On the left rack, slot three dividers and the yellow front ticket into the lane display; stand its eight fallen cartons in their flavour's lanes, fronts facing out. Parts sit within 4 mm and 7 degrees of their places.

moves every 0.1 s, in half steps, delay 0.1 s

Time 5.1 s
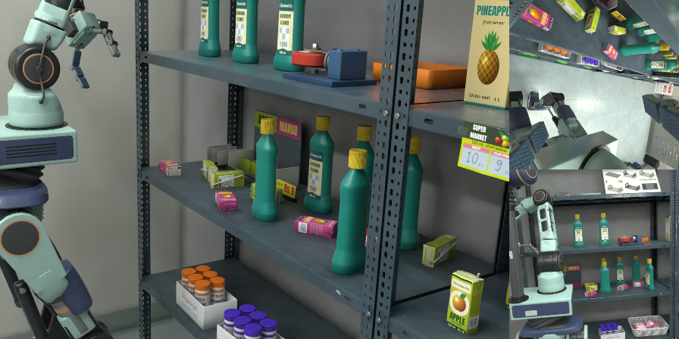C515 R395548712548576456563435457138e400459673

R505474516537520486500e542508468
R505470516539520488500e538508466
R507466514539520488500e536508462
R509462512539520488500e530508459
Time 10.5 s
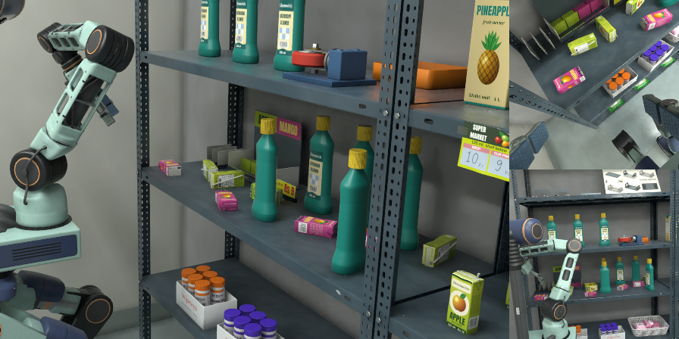C515 R402587717557582508514500401138e417530643

R500544500e500542500
R500544500e500542500
R500542500e500542500
R500540500e500542500
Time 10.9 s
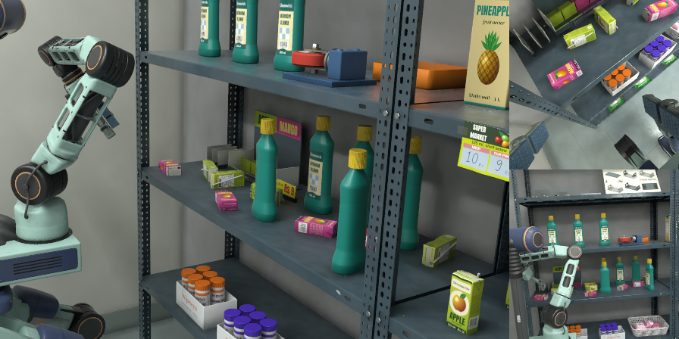C515 R402597717557582508514500401138e417539643

R500540500e500542500
R500540500e500542500
R500536500e500542500
R500528500e500540500
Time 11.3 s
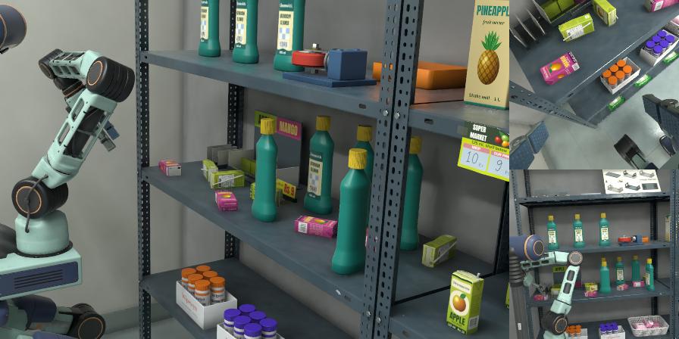C515 R402605717557582508514500401138e417549643

R500520500e500528500
R500512500e500514500
R500508500
R500504500
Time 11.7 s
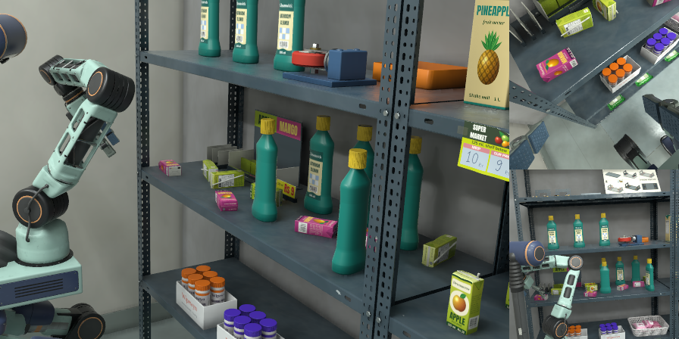C515 R402608717557582508514500401138e417553643

hold
hold
R518500503502498498500
R540500506502494496500
R564500509504488494500
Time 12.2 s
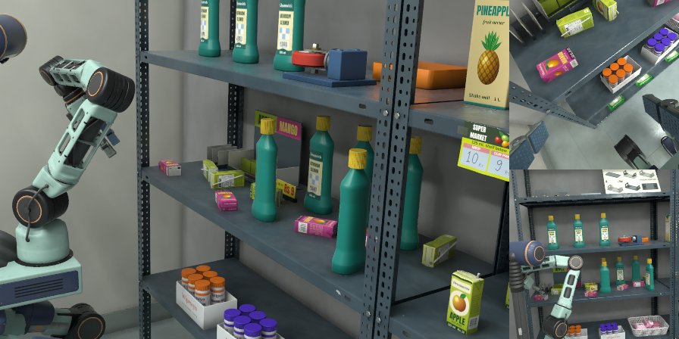C515 R404608718558581509515501401138e419554641

R582496512504486490500e524526451
R597494519507484488500e521526447
R603494529507482486486e530534457
R604496541505484488500e533534478
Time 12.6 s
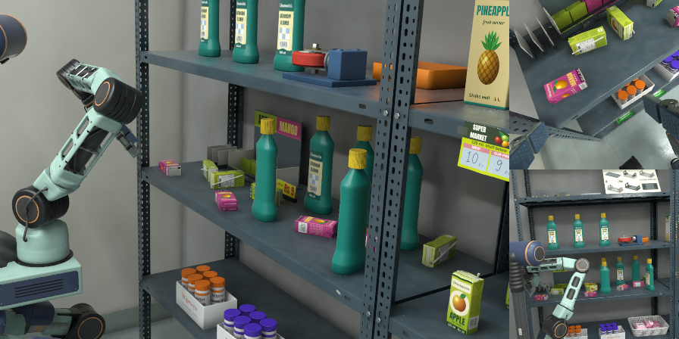C515 R423607722561577519526503404138e426561632

R598496551505486488460e526526493
R595496559505488488460e524520505
R593496560505488488460e522518511
R591498562505488486460e521516515
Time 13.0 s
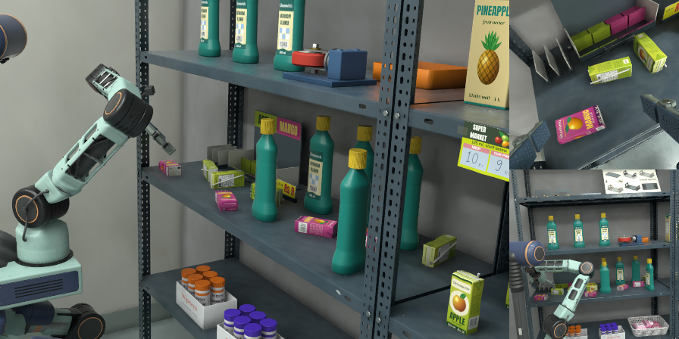C515 R446606734565571528537503407118e431566632

R593496564505488486460e521516519
R591496564505488488460e521518523
R591498564505488488460e525522527
R589500564505488488460e525524529
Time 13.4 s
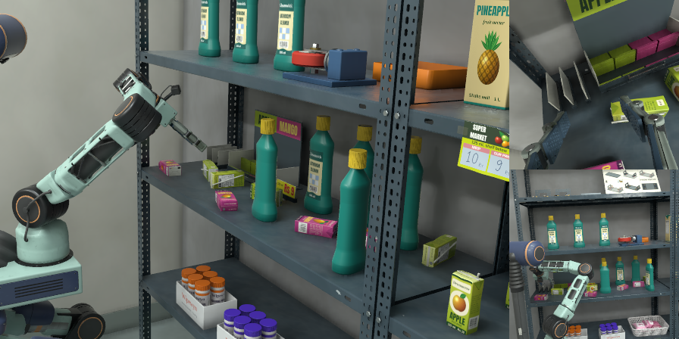C515 R463606746567566534544502410067e436570638

R589504562503490488460e525526531
R582508554503490488471e525526529
R568510547502492490500e523524523
R549510532502494494500
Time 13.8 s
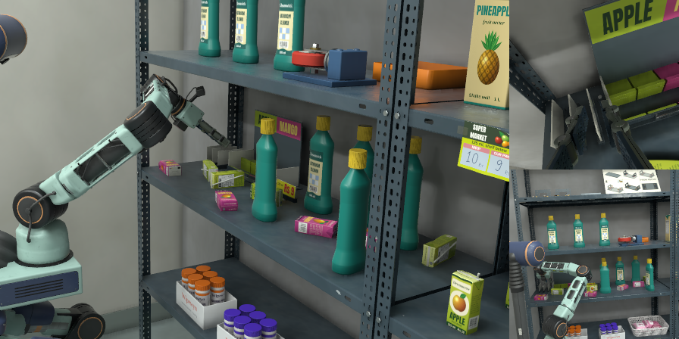C515 R482607759569560540550499414017e441575644

R531510521502496496500
R514504511
R504502506502498498500
hold
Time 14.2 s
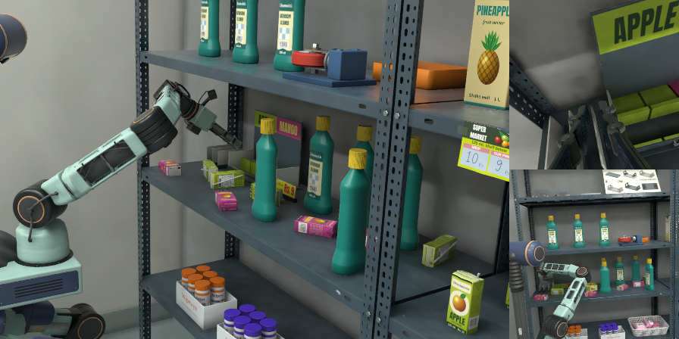C515 R487608763570558542552499415017e443577646

hold
R502510504
R506522508500498500500
R508528510500496500500
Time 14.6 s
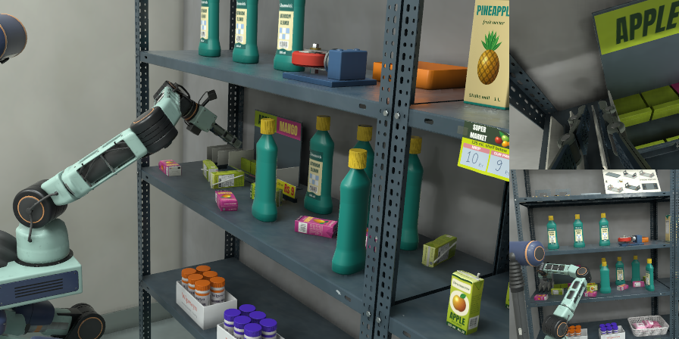C515 R488610764569558543553499415017e443578646

R506526508
R504524506
R502522504e508514500
R502520500
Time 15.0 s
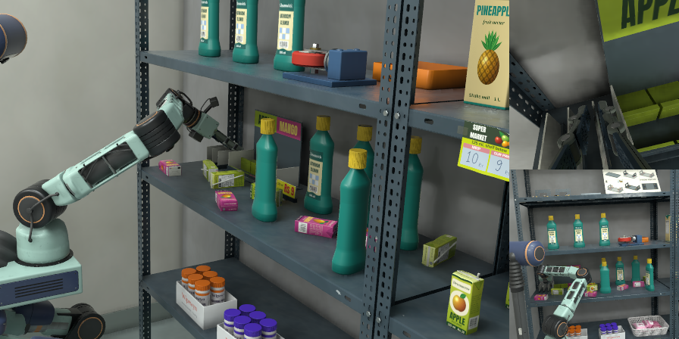C515 R489615765569558544554499416017e445580646

R502516500
R500510500
hold
hold
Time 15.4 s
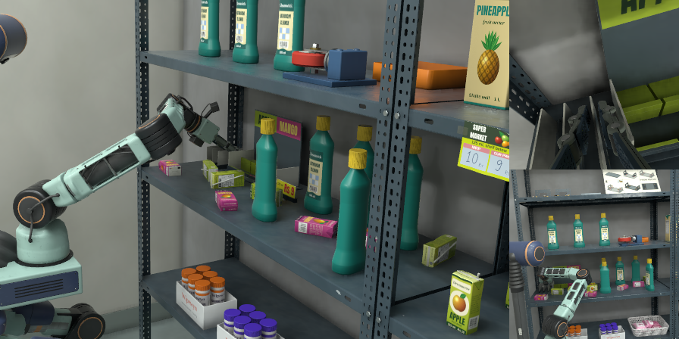C515 R489618765569558544554499416017e445581646

R500500500500500502483
hold
hold
hold
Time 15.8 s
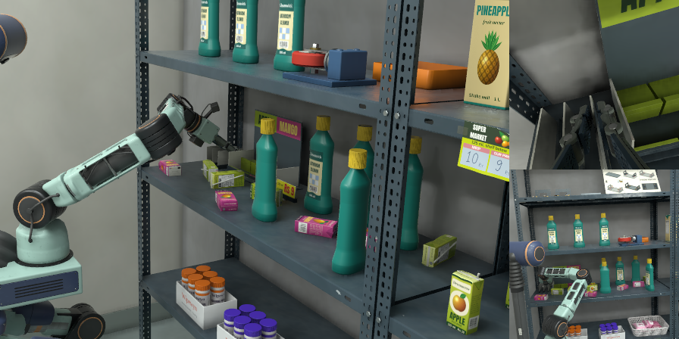C515 R489618765568558544554500416003e446581646

hold
hold
hold
hold
R500488500
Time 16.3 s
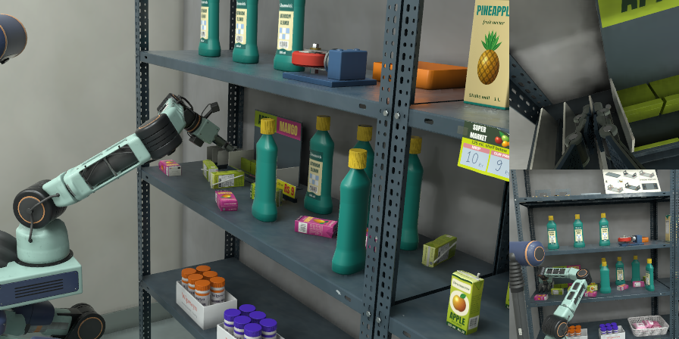C515 R489618765568558544554500416002e446581646

R502474500
R502462498
R502456492502500498500e492490494
R507442480504502496500e491488480
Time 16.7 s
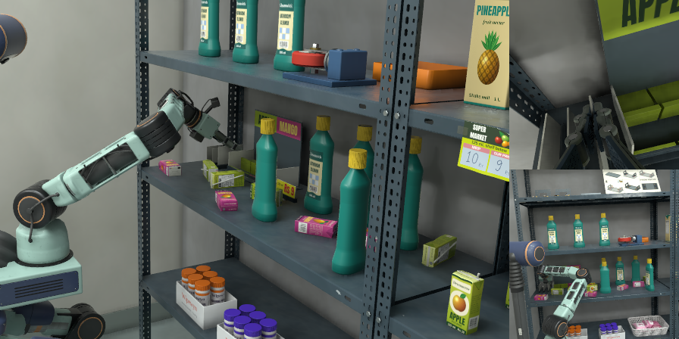C515 R489611765569558544554500416002e444579646

R515434469506502496500e490486467
R522442457508502498500e490492457
R529462447506502498500e492500450
R539486436e497512440
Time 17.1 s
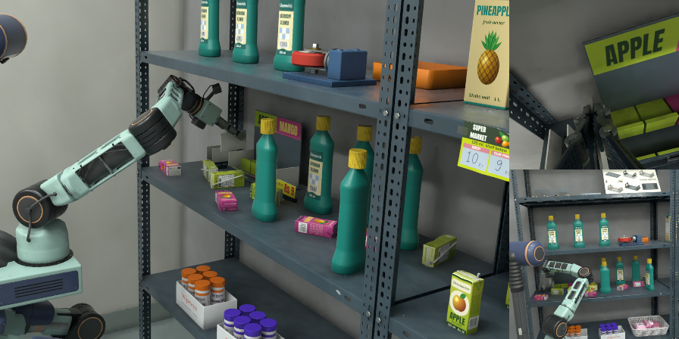C515 R493600758570555546553503415002e442577637

R550502424e499520432
R556512415498500500500e497526428
R558516413496500502500e497530432
R560518411494500502500e495530438
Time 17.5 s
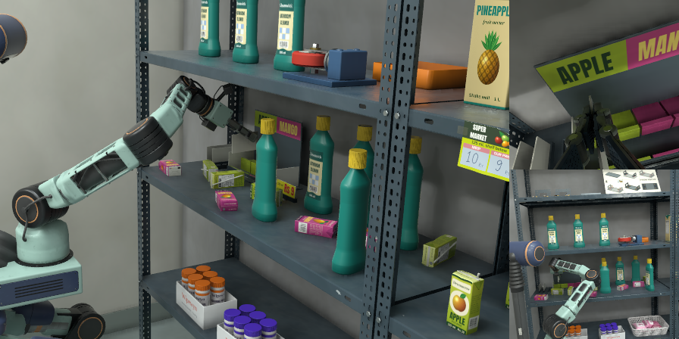C515 R505601739570555545553502415002e441583622

R560520415494500502500e495530444
R556516425496500502500e496528456
R549514442496500502500e497522470
R536510460e499516482
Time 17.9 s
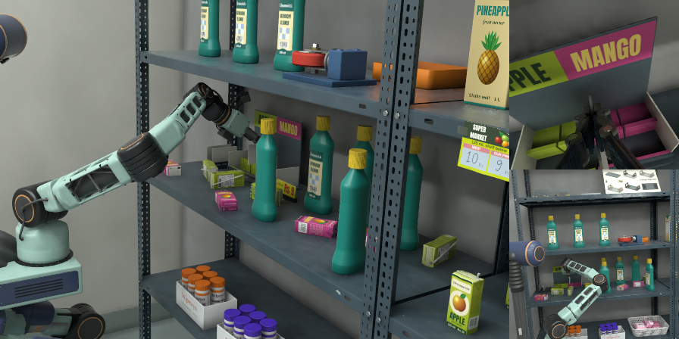C515 R518604723569558544554500416002e441589612

R523506475
R511506488
R504508498
hold
